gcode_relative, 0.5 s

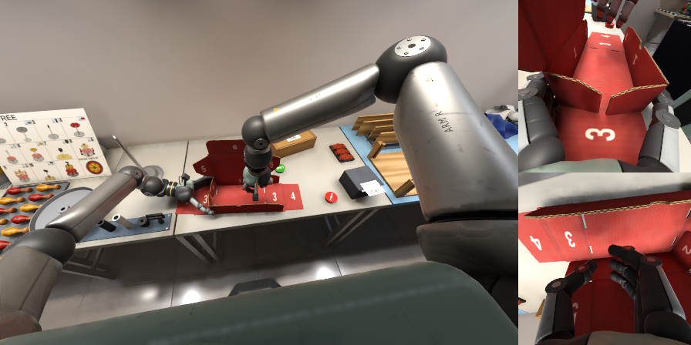R 503 -57 103, 23 -1 -97, 12 99 2, 17, tips 0 -20 145, 23 14 147, 0 15 147, -23 15 147. L 525 119 36, -11 -94 -32, -99 11 5, 126, tips 0 80 142, 23 -79 142, 0 -79 143, -23 -79 142. Base. Head -9 52. Camera 130 -10 661, 61 -9 -79, -15 -99 0

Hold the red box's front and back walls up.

T1 G91 G1 X-29.6 Y-19.9 Z20.8 A6.6 B2.7 C1.4 S14.2
T1 M100 (thumb) 0.0 0.9 -0.1
T1 M100 (index) 0.0 1.0 -0.2
T1 M100 (middle) 0.0 1.0 -0.2
T1 M100 (ring) 0.0 1.0 -0.2
T2 G91 G1 X-0.2 Y-0.4 Z0.2 A0.0 B0.0 C0.0 S123.4
T2 M100 (thumb) 0.0 -1.9 2.5
T2 M100 (index) 0.0 3.6 2.3
T2 M100 (middle) 0.0 1.3 0.6
T2 M100 (ring) 0.0 5.1 3.6
